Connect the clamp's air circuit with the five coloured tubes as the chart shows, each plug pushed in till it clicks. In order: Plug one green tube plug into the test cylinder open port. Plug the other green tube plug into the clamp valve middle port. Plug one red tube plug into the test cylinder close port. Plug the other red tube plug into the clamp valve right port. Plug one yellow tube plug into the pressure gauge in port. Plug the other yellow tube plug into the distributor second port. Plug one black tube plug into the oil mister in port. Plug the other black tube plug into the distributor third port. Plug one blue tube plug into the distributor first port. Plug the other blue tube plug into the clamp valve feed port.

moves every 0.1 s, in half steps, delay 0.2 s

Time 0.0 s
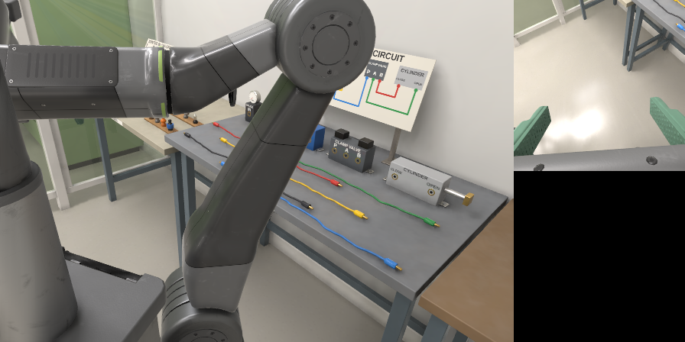C529 R415559389481570568597502524110e516518354

hold
B502502500
B507507500
R499500503 B515515500
B522522500
B528528500
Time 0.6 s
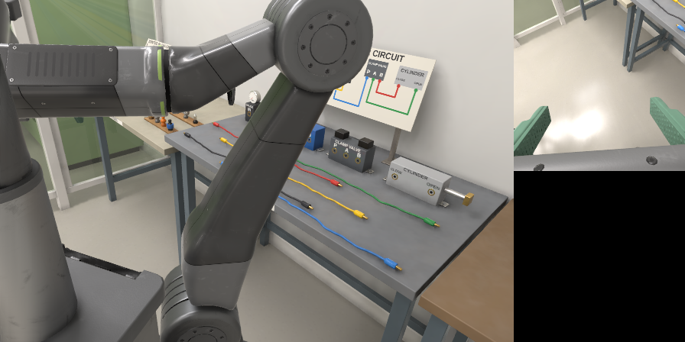C529 R413559392481570569597502524110e515518358

B534534499
B539539499
B543543500
B545546500
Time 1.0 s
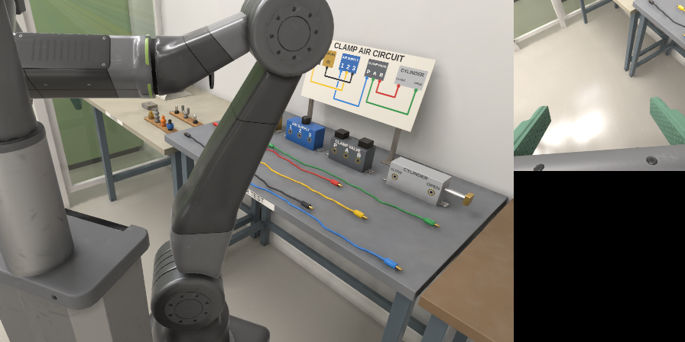C529 R405559411481570569597502524110e506518377

B547547500
B548547499
B547547499
B545545500
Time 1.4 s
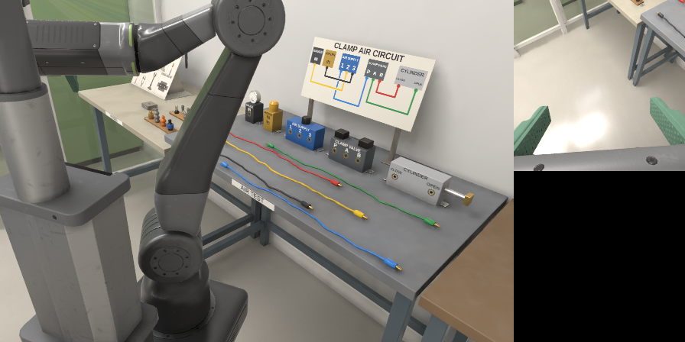C529 R392559438481570569597502524110e494518403

B542542500
B538538500
B533533499
B528528499
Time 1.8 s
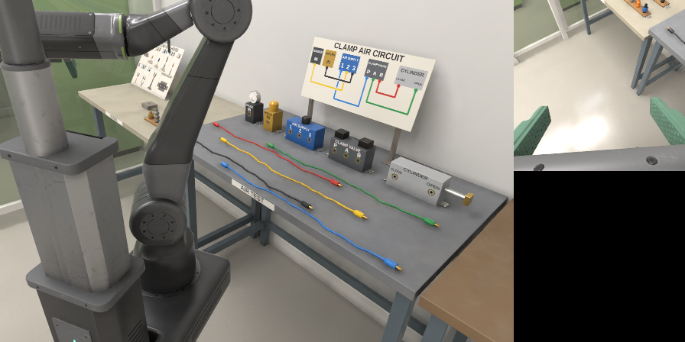C529 R381559462482571568597502524110e483518427

B521521500
B514514500
B507506500
hold
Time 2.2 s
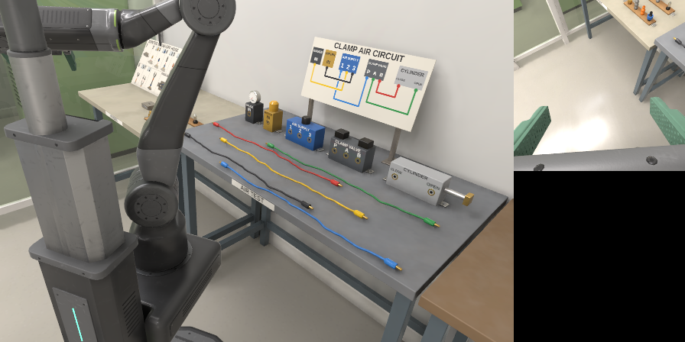C529 R375559475482571568597502524110e477518439

hold
hold
hold
R503504515498508504496
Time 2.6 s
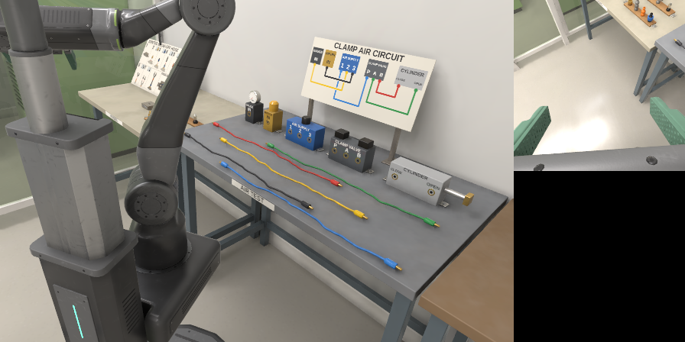C529 R375559475482570569597502524110e477518440

R504508528496518508490
R507512539492526510500
R509514547492532513484
R513516552493534514500
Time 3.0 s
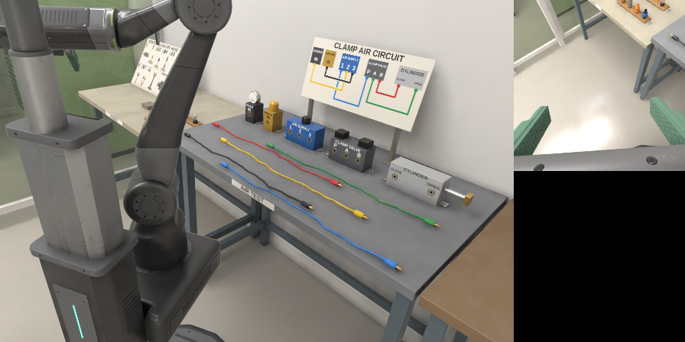C529 R376561480486572568599507512100e475517436

R515516552494532516494
R518514553494532516500
R520516552493534514494
R522516551494534516500
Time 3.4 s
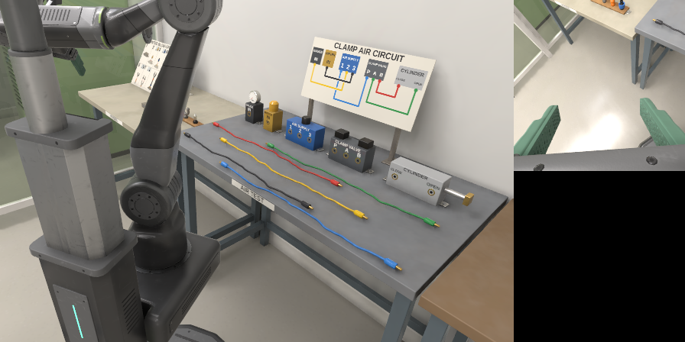C529 R379564491495575566597519486088e470516431

R525516553496534515494
R529516551496534515500
R529516551496534515495
R532514551498534516500
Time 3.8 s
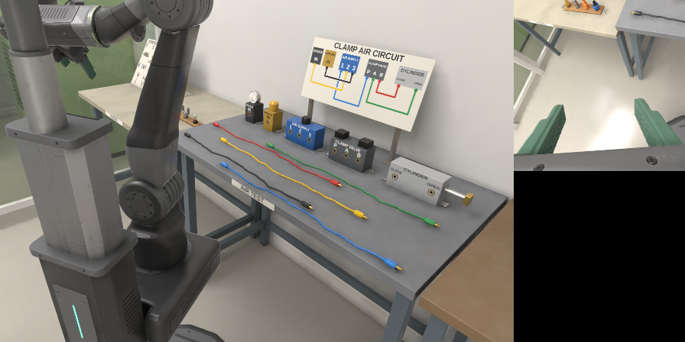C529 R384568503503578563587529461076e465515427

R533514550498534516494
R537514548498534516500
R539516548498534516494
R541516547498534516500
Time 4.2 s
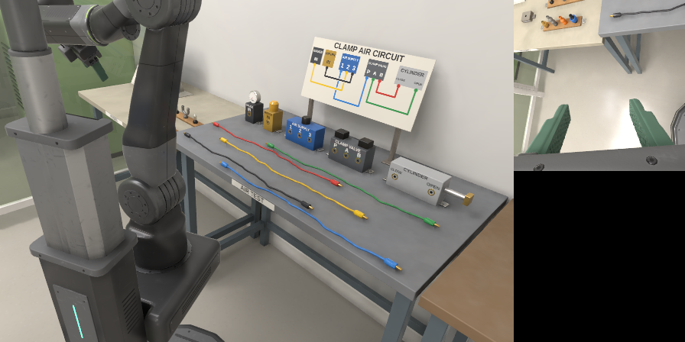C529 R392571514509580559570537439065e459514425

R544516548500534514495
R547516546500532514500
R548516543500534514494
R549514542500534514500
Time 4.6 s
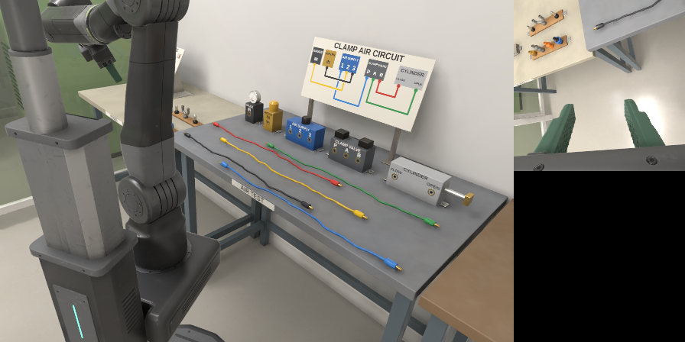C529 R401575524514582555548543424054e454513425

R554514541500534514495
R555514540503534515500
R556514537503534515494
R559516535503534515500
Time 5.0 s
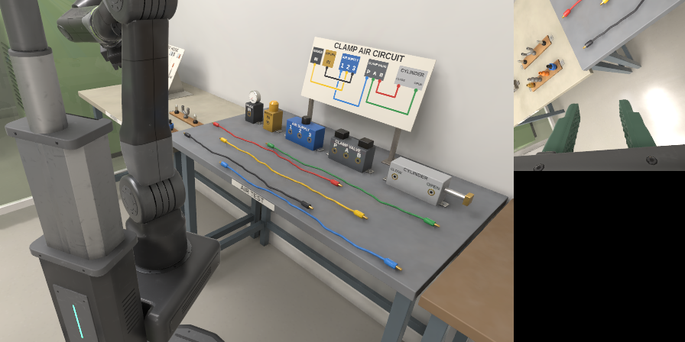C529 R412579533518584551521548415043e449513427

R561516534503534512495
R563514530503534512500
R565514529504534514496
R567516528504534514500
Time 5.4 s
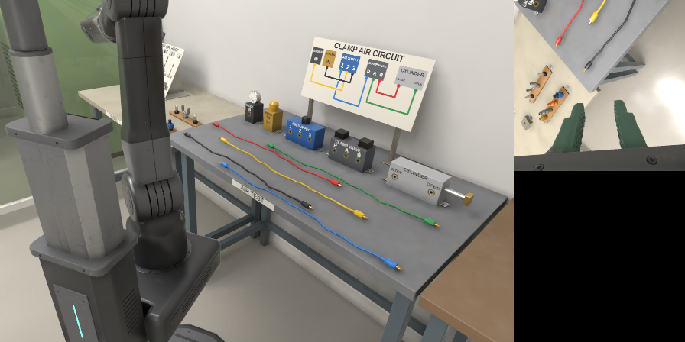C529 R426582541522585548493550414032e446512430

R567514525504534514500
R568514522504534514500
R571514520506536513500
R574514518506536513500
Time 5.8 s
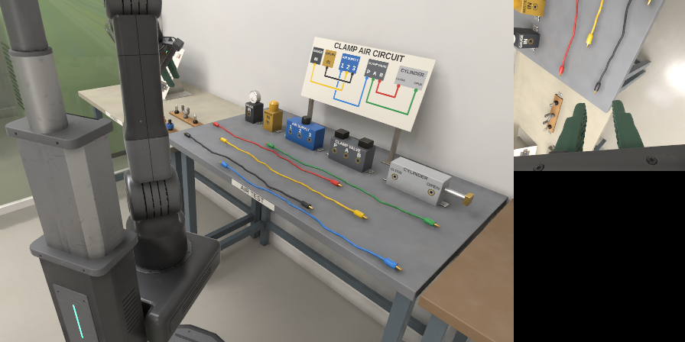C529 R440586547524586544466550421028e443512434

R575514515506534513500
R574514511506534513500
R575514508507534510500
R577514507507534510500
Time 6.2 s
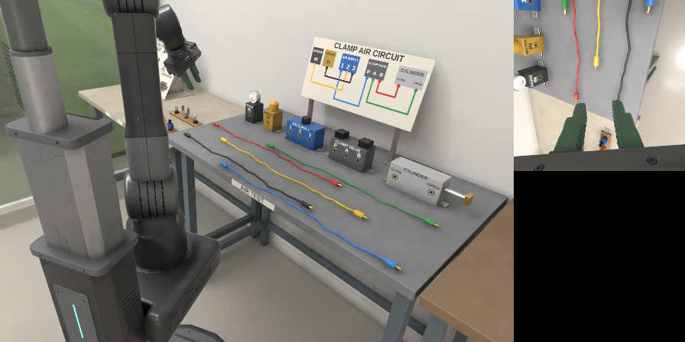C529 R457589550526587541441549435028e443512438

R577514504508534512500
R579514500508534512500
R580514497508536512500
R580514495509536511500
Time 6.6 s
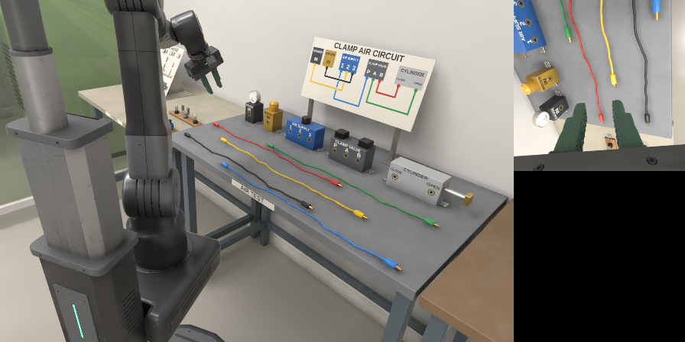C529 R474592551529588539423545456028e443513442

R581514492508534509500
R580512487509534511500
R581512485509536511500
R580514480508536509500
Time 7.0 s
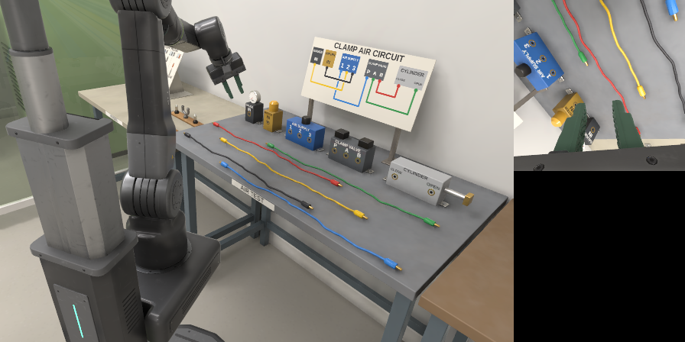C529 R492596550531588537410540481028e445513446

R581514477510534508500
R582512475510534508500
R579512471510534508500
R580514469510534508500
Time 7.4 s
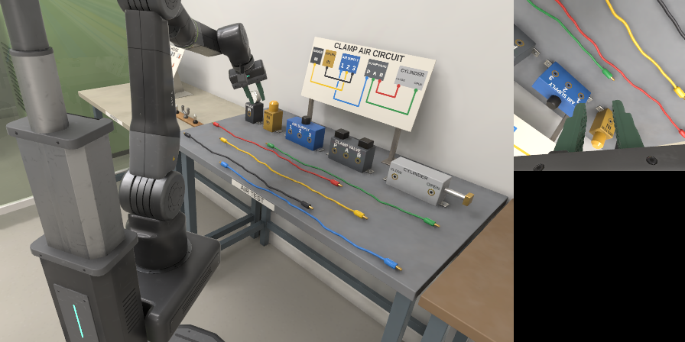C529 R510599545534588534406533509028e449514450

R579512464513536508500
R577512461512536507500
R578512458510534508500
R576514455512534507500
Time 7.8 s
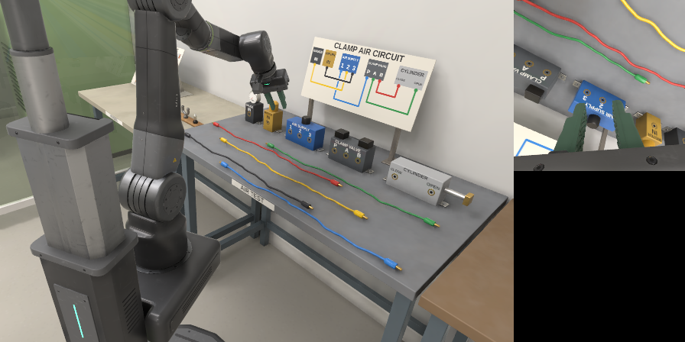C529 R527602537537587532410525536028e453514452

R575514450512536507500
R573512447511536505500
R572512445511534505500
R569512442512534504500
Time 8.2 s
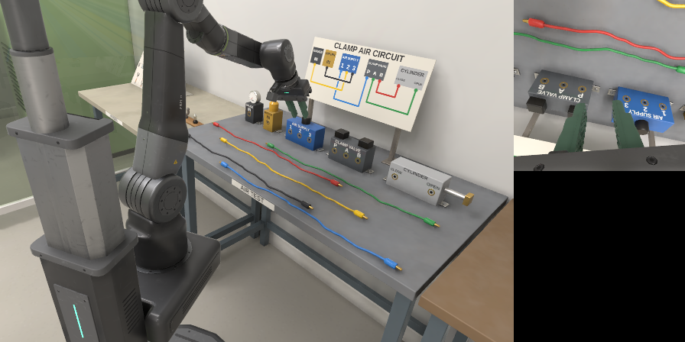C529 R544605527540587529422516560028e458515454

R569512437513536506500
R567512434512536504500
R564512434512534504500
R552510441511528502500
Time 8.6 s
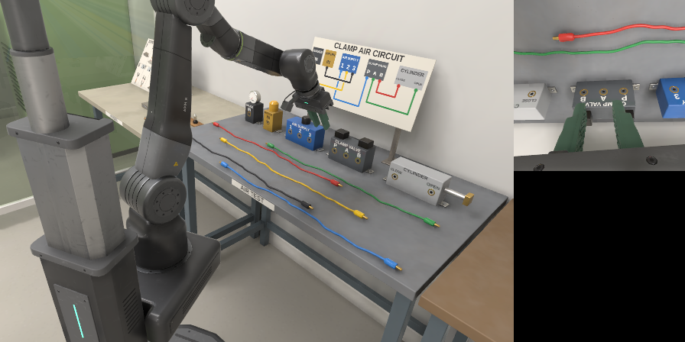C529 R560608513544586527440506580028e464516454

R539506455508522502500
R518504473503512501500
R504500492500504500500
R497498499
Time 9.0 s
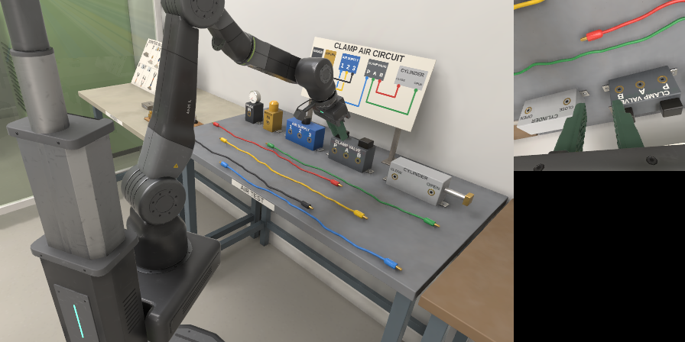C529 R569610504547585525454500589028e468517453

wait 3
R497498499
hold
R497498499
R497498499
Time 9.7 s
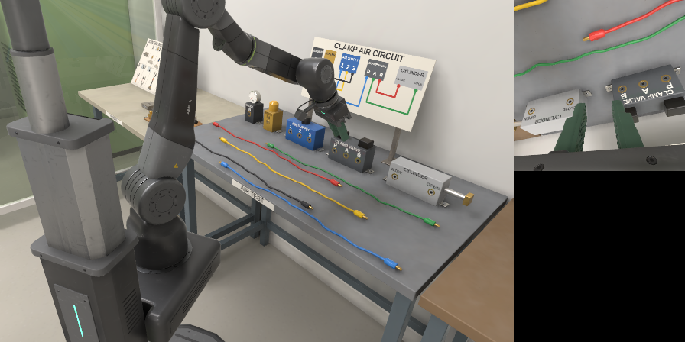C529 R568610504547585524454500589028e468517453

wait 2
R513506487500510500500
R529514476501520497500
R544520466501528497500
R552524458499532498500
R557526452499536498500
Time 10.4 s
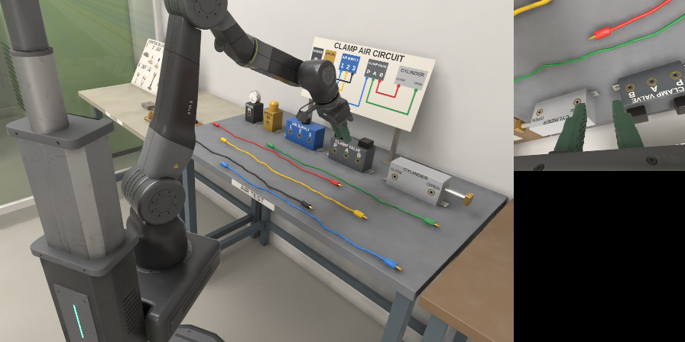C529 R573612500550585519463500593028e472518455

R557528452501536497500
R556526454501536497500
R554526455499536498500
R556526454499536498500
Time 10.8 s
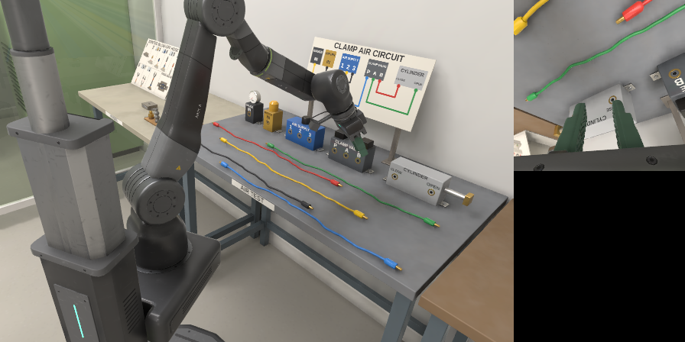C529 R586618490554584506489500599028e482523458

R556526454501536497500
R554526455499536496500
R554526455498536497500
R553526453499536498500
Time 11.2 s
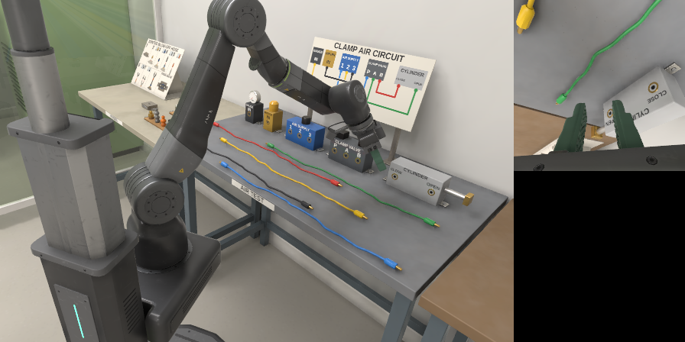C529 R598625480554584490517500599028e494529461

R553526453499536498500
R551526454499534498500
R552526456501534497500
R551526454501536497500
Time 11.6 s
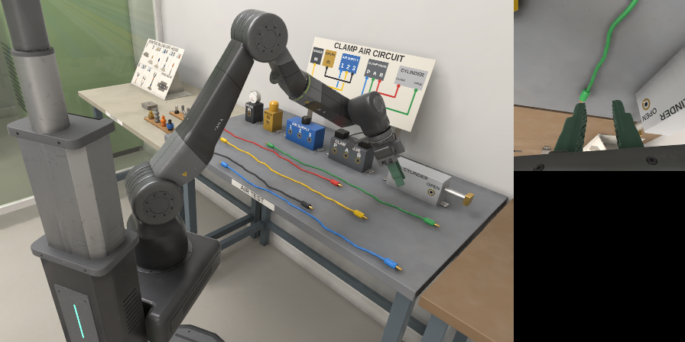C529 R611631470550583475543501590028e507538463

R551524457498536497500
R542520462499530498500
R532516472499522498500
R515506483499512498500
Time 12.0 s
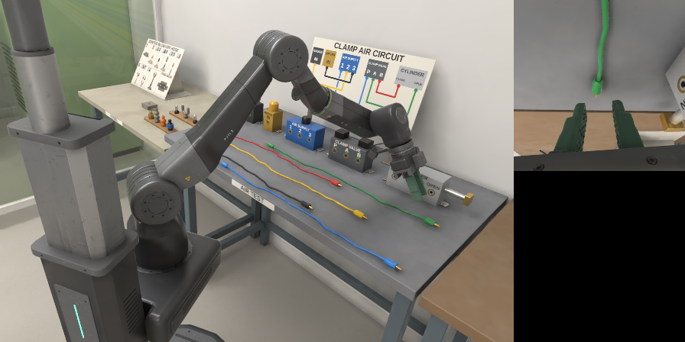C529 R622637461543582463565500576028e519549464

hold
R497496499
hold
R499502498
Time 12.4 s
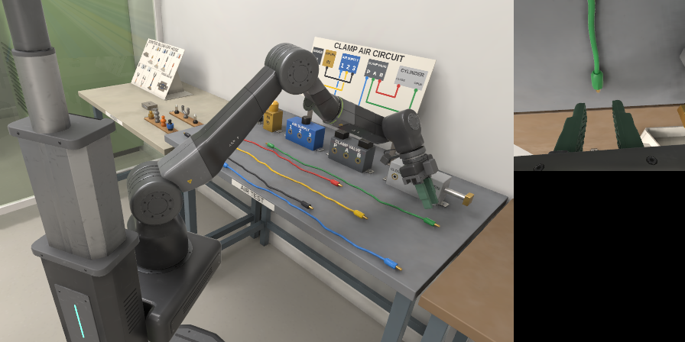C529 R625638458540582459571500570028e521551464

R501516494502506499500
R506532491502512499500
R506544491500512500500
R503546493500508500500
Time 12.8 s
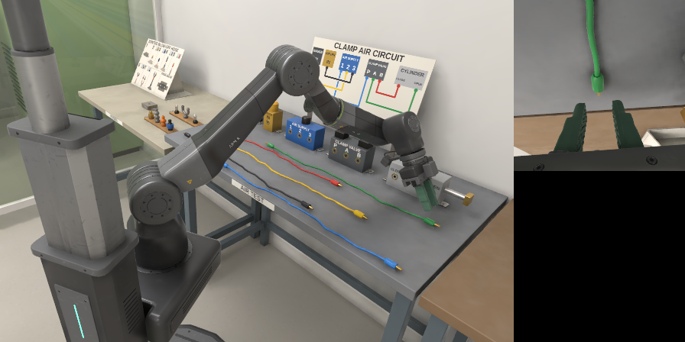C529 R626642457538582458574500567028e523554464

R499534496499504498500
R498520497
R497508499
hold
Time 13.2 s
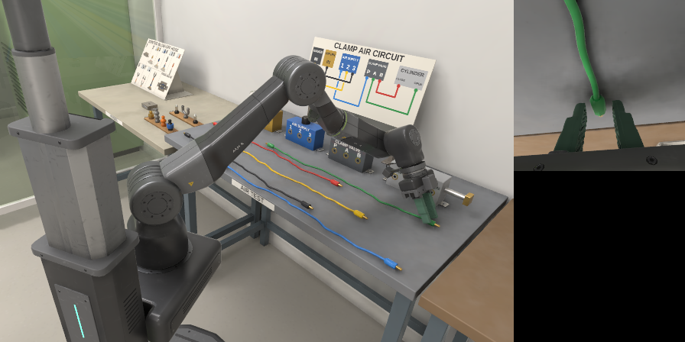C529 R627650456537582456577500564028e527559465

hold
R497498499500500500472
hold
hold
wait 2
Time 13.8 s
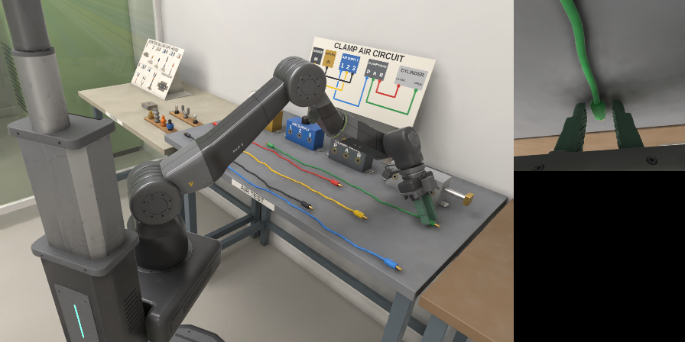C529 R627651456537582456577500564026e527559465

hold
R499486498
R499466498
R497448499500494500500
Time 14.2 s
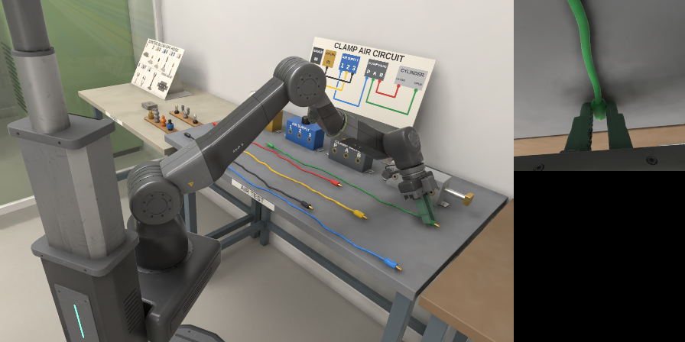C529 R627651456537582456577500564014e527559465

R495440503502480499500
R494448506502470499500
R494466506500466500500
R494480506500464500500
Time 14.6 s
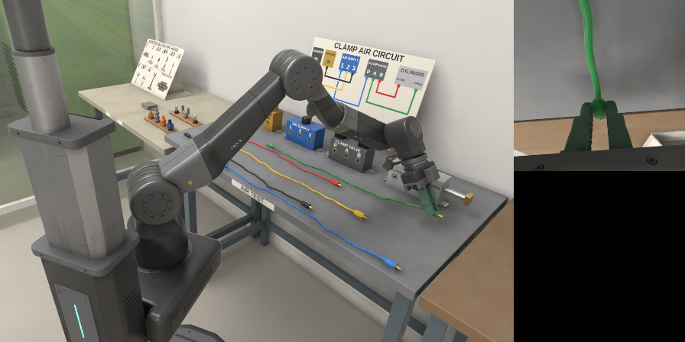C529 R627640456541582460570500572014e521551463

R494484506502464499500
R493488507502464499500
R493492507499464498500
R494494509499464498500
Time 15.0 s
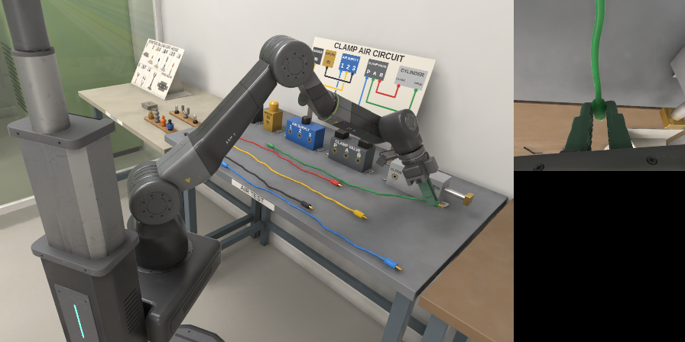C529 R626636458551582473548499588014e516545459

R493494507500464500500
R493496507502464499500
R491496508502464499500
R491498508500464500500
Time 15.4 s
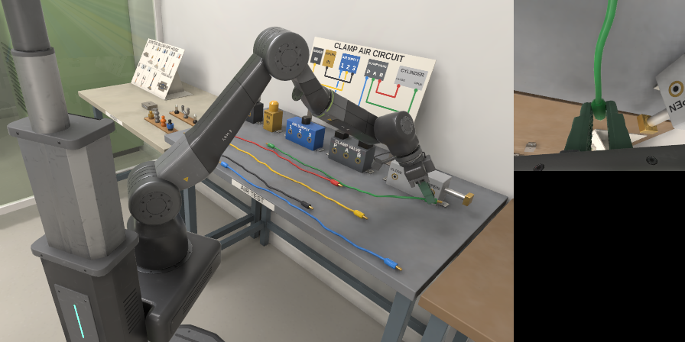C529 R625635460557581487522500598014e513541456

R492498510500464500500
R491500508500464500500
R491500508500464500500
R491500508500464500500
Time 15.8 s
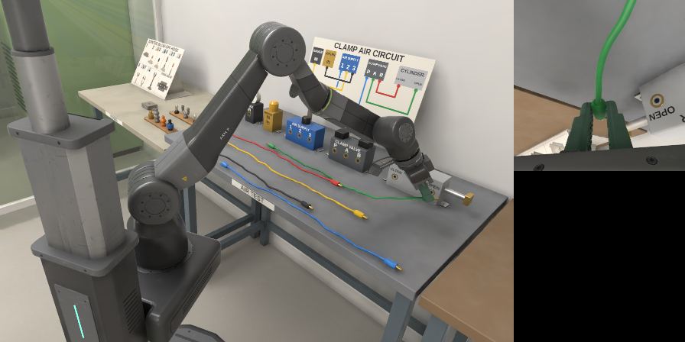C529 R624635462558581503495499600014e511539453

R491500511500462500500
R491502511500462500500
R492502510500462500500
R492504513500462500500
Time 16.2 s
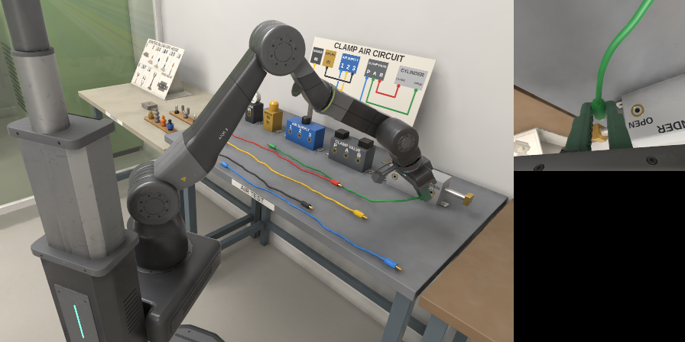C529 R622636464555581519468500595014e512538450

R496506515502464499500
R501512519501466497500
R508520523499468498500
R513524523500476500500
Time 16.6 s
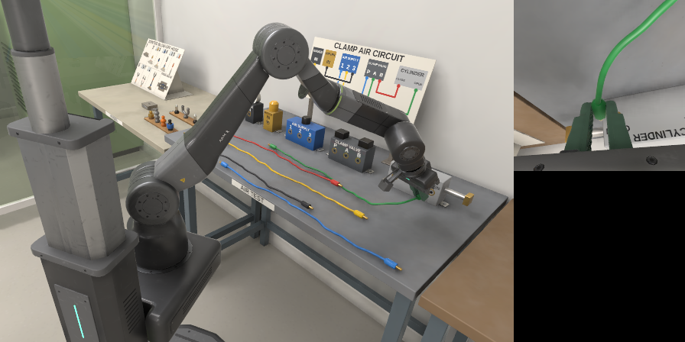C529 R622637468549580534443499582014e515540447

R513522520
R512514514
hold
hold
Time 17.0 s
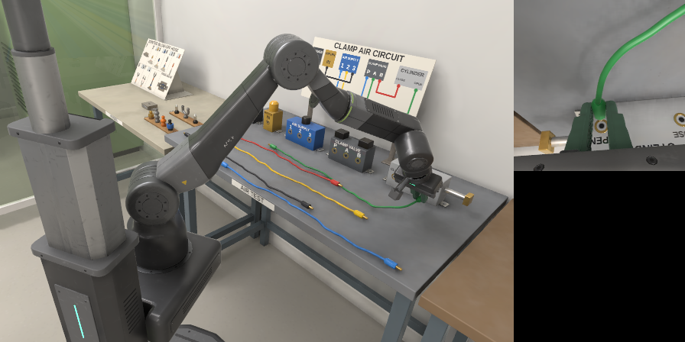C529 R625643472544580540433500574014e520545448

hold
hold
hold
hold
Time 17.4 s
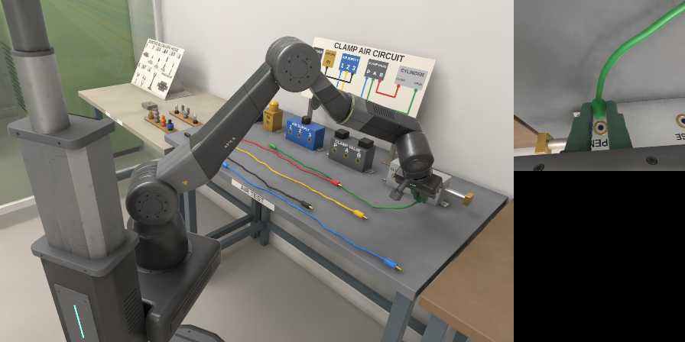C529 R625643473544580540433500574014e520546448

hold
R510500508
R521500517
R523500521
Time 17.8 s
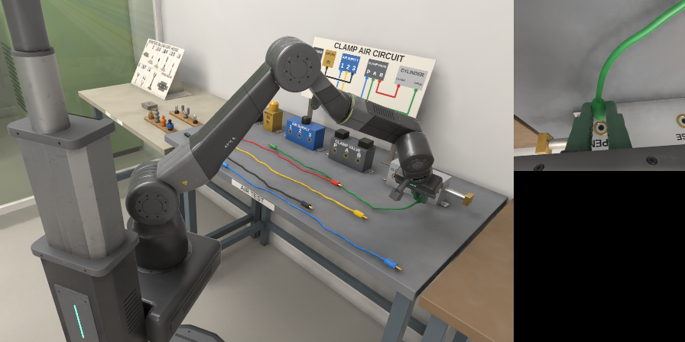C529 R625643473544580540433500574014e521546449

R520496520
R517496518
R514498514
R513498513
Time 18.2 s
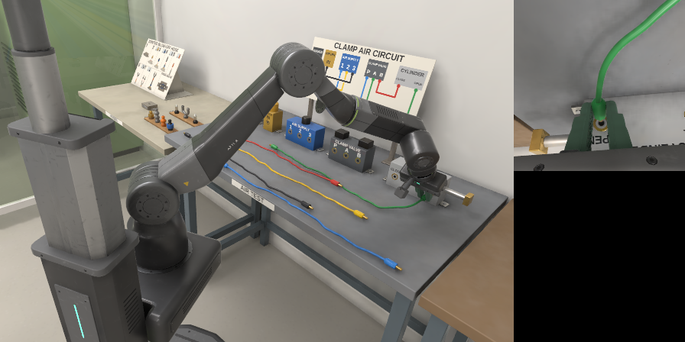C529 R631643477544580540433500574014e524550451

R512498511
R513498513
R513498513
R516498516
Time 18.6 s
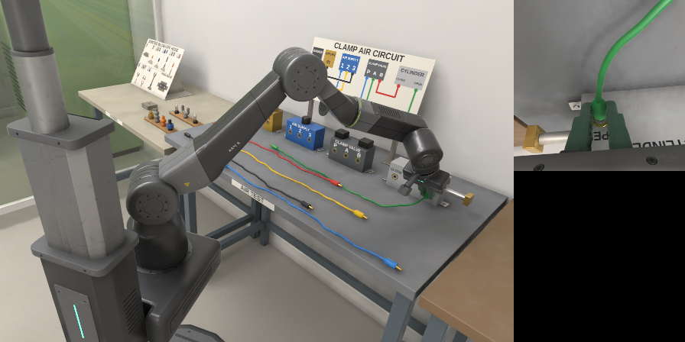C529 R633643479543581540433499574014e525552452

R518498517
hold
hold
R503500505
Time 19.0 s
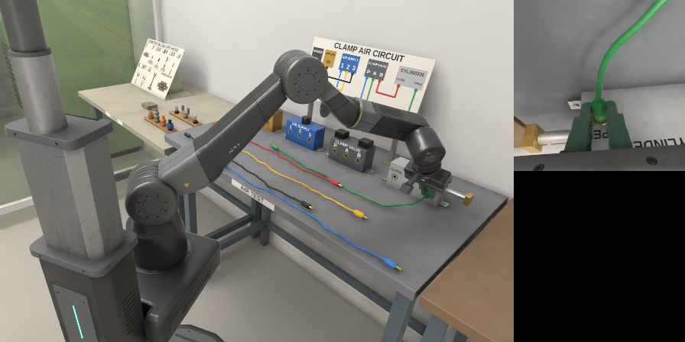C529 R634643480542582539433499574014e526554453

R497500499
R496500501
hold
hold
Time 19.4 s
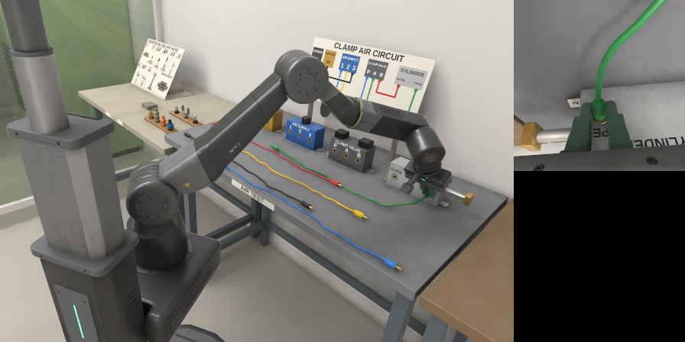C529 R635643480544581540433500574014e526553453

R496498501500500500514
hold
hold
hold
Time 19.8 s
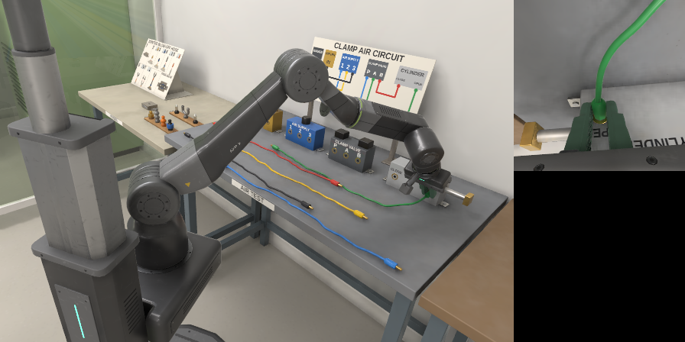C529 R634643480544581539433500574014e525552453

R499498498
hold
R494488494
R484470487
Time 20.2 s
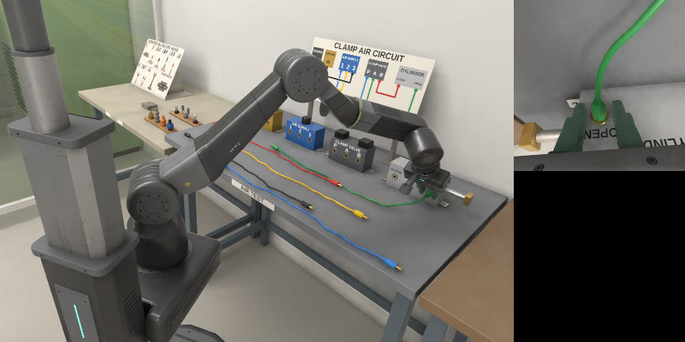C529 R634643480544581540433500574028e525553453

R466454484500496500500
R445446493500490500500
R430454518500482500500
R423476546498472501500
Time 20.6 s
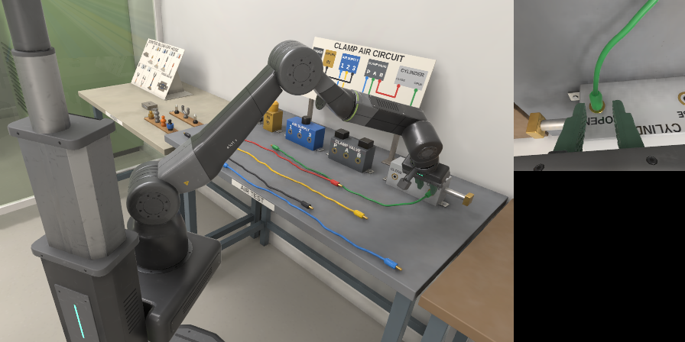C529 R628635478543580541431500572028e519545451

R420494568498466501500
R419500573498466501500
R419498573500466500500
R419498573500466500500
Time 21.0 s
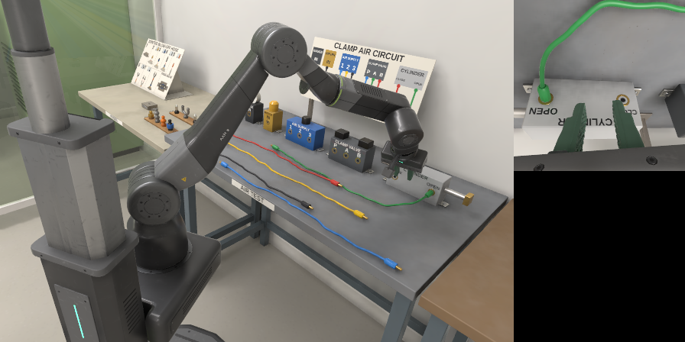C529 R611632491532581549416501554028e510538453

R418498571498466501500
R418498571498466501500
R417498570500466500500
R417500570500466500500
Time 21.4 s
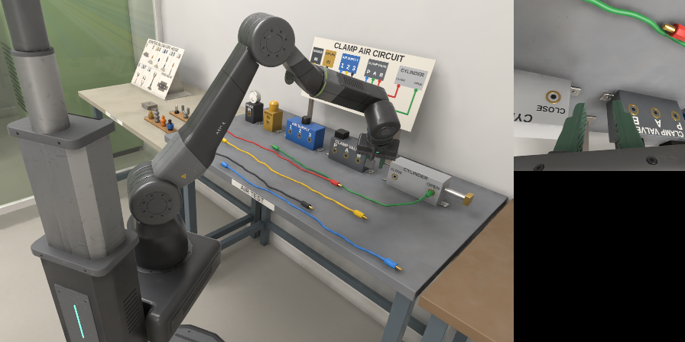C529 R593632507519582555405501531028e504534458

R418498571498466501500
R419498570498466501500
R418498569500466500500
R418498569500466500500
